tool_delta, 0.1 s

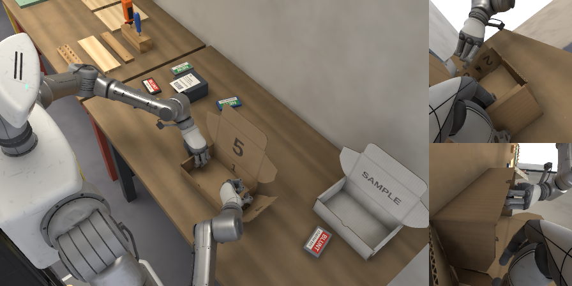R 133 1098 695, 67 50 55, -58 -11 81, 10, tips 17 32 122, 18 70 124, 7 47 74, -11 45 65. L -44 1146 850, 4 100 -6, -63 7 77, 5, tips 17 -43 132, 24 -64 134, 6 -65 134, -11 -63 131. Base. Camera 1176, 2 77 64, 100 -3 0

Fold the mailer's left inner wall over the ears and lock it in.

R483520474503510511491t501505500i501495500m500500506r500498507 L500500501500500500495t494492498i499507498m500501500r500501500 B500500500
